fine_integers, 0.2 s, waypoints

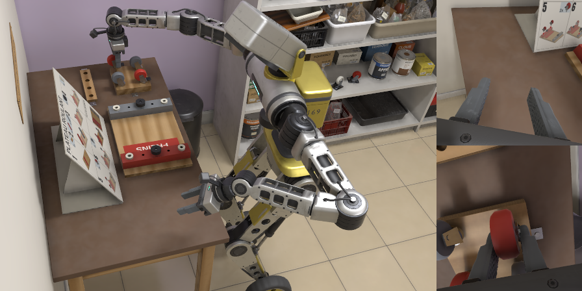R 519 -523 895, 0 0 -100, 9 -100 0, 26. L 403 305 969, 73 -30 -61, -37 -93 0, 50. Base. Camera 628 1261 2169, -22 -68 -70, -97 23 8
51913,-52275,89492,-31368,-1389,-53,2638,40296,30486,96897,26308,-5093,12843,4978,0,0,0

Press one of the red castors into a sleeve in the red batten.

51968,-47956,96861,-31400,654,-67,1636,40258,30442,96881,26305,-5094,12847,4979,46,5,1
